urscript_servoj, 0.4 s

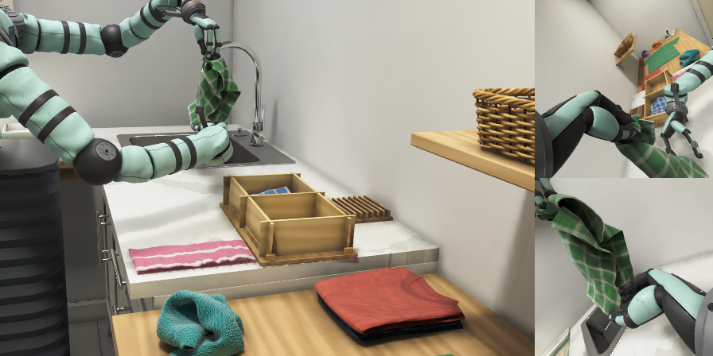R joints 38 25 -29 72 138 -56 20, 513 -9 164, -40 92 -3, 92 40 0, 25, tips 13 21 105, 18 58 106, 3 58 105. L joints 78 35 -39 86 104 -83 23, 534 -7 343, 9 -19 -98, -47 85 -21, 0, tips 13 -30 106, 20 -41 105, 4 -43 107. Torso joints 361. Base. Camera 167 -1450 443, 33 90 -27, 94 -34 3
servoj([0.6599, 0.4301, -0.5130, 1.2621, 2.4097, -0.9858, 0.3497]) # right
rq_move(176) # right
set_thumb([0.013, 0.021, 0.105]) # right
set_index([0.018, 0.058, 0.106]) # right
set_middle([0.003, 0.058, 0.105]) # right
servoj([1.3572, 0.6125, -0.6789, 1.4952, 1.8207, -1.4520, 0.4043]) # left
rq_move(255) # left
set_thumb([0.013, -0.030, 0.106]) # left
set_index([0.020, -0.041, 0.105]) # left
set_middle([0.004, -0.043, 0.107]) # left
set_torso([0.361])
set_base([0.000, 0.000, 0.0000])

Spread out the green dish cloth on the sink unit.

servoj([0.6615, 0.4135, -0.5320, 1.2814, 2.3889, -0.9676, 0.3598]) # right
set_thumb([0.013, 0.020, 0.105]) # right
set_thumb([0.014, -0.047, 0.100]) # left
set_index([0.017, -0.032, 0.101]) # left
set_middle([0.004, -0.035, 0.103]) # left
set_base([0.000, 0.000, 0.0001])
